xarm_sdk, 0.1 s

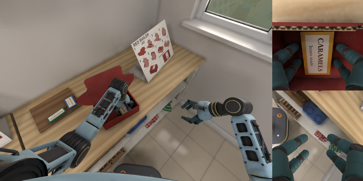R 418 -221 127, 24 50 -83, 96 0 28, 36, tips 19 -26 131, 19 26 131, -19 27 131, -19 -27 131. L 467 122 20, 0 0 -100, -62 78 0, 71, tips 19 43 131, 19 -45 131, -19 -43 131, -19 42 131. Base. Head 6 54. Camera 126 6 690, 58 6 -81, 10 -99 0
right.set_servo_cartesian([418.2, -221.2, 127.3, 161.6, -28.7, 98.8])
right.set_gripper_position(273)
right.move_thumb(18.7, -26.1, 131.0)
right.move_index(18.6, 26.0, 131.0)
right.move_middle(-18.6, 26.6, 131.5)
right.move_ring(-18.6, -26.5, 131.4)
left.set_servo_cartesian([466.6, 122.2, 20.1, 179.9, 0.1, -141.6])
left.set_gripper_position(541)
left.move_thumb(18.6, 42.8, 130.7)
left.move_index(18.6, -44.5, 131.1)
left.move_middle(-18.6, -42.5, 131.1)
left.move_ring(-18.6, 42.4, 131.0)
base.move(0.0, 0.0, 0.0)
head.move(5.8, 53.9)

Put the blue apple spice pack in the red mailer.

right.set_servo_cartesian([418.2, -221.1, 127.3, 161.6, -28.7, 98.8])
right.set_gripper_position(276)
right.move_thumb(18.7, -25.7, 130.8)
right.move_index(18.6, 26.0, 130.7)
right.move_middle(-18.6, 26.5, 131.5)
right.move_ring(-18.6, -26.4, 131.4)
left.set_servo_cartesian([466.5, 122.5, 79.6, 179.9, 0.1, -141.5])
left.set_gripper_position(529)
left.move_thumb(18.6, 43.4, 130.6)
left.move_index(18.6, -43.3, 131.1)
left.move_middle(-18.6, -42.4, 131.1)
left.move_ring(-18.6, 42.9, 131.0)
base.move(0.0, 0.1, 0.0)
